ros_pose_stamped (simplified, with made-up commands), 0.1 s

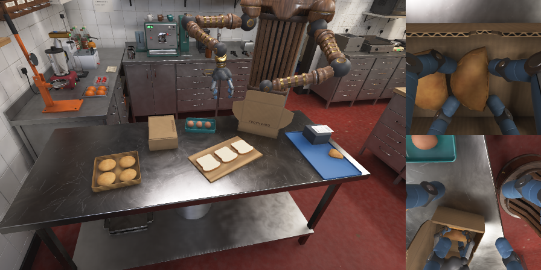R 594 -273 1085, 0 14 -99, -87 49 7, 109, tips 0 -64 179, 65 0 179, 0 64 179, -64 0 179. L 605 -3 903, 0 0 -100, -71 71 1, 64, tips 0 41 178, 44 0 178, 0 -43 178, -42 0 178. Base. Camera 1923 11 1723, -77 -24 -59, -32 95 4
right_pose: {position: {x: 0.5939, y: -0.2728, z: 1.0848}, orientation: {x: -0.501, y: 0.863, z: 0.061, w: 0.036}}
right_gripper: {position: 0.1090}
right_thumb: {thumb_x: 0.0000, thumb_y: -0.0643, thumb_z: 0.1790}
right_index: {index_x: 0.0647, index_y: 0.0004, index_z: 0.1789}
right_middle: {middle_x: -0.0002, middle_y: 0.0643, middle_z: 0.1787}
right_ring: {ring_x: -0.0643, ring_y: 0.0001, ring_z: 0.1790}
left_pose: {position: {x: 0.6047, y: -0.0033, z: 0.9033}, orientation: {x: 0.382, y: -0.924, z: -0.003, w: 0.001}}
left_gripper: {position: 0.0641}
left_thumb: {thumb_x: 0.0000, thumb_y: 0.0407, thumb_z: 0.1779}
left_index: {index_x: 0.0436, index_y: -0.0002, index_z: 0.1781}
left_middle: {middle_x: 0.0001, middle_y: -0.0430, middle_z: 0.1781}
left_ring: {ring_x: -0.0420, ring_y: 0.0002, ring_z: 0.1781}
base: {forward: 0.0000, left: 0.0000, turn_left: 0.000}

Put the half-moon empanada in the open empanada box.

right_pose: {position: {x: 0.5940, y: -0.2723, z: 1.0849}, orientation: {x: -0.501, y: 0.863, z: 0.060, w: 0.035}}
right_gripper: {position: 0.1098}
right_thumb: {thumb_x: 0.0000, thumb_y: -0.0652, thumb_z: 0.1790}
right_index: {index_x: 0.0651, index_y: 0.0004, index_z: 0.1790}
right_middle: {middle_x: -0.0002, middle_y: 0.0651, middle_z: 0.1788}
right_ring: {ring_x: -0.0652, ring_y: 0.0001, ring_z: 0.1790}
left_pose: {position: {x: 0.6050, y: -0.0059, z: 0.9033}, orientation: {x: 0.382, y: -0.924, z: -0.001, w: 0.001}}
left_gripper: {position: 0.0635}
left_thumb: {thumb_x: 0.0000, thumb_y: 0.0417, thumb_z: 0.1779}
left_index: {index_x: 0.0446, index_y: -0.0002, index_z: 0.1781}
left_middle: {middle_x: 0.0001, middle_y: -0.0441, middle_z: 0.1781}
left_ring: {ring_x: -0.0430, ring_y: 0.0002, ring_z: 0.1781}
base: {forward: 0.0001, left: -0.0001, turn_left: 0.000}
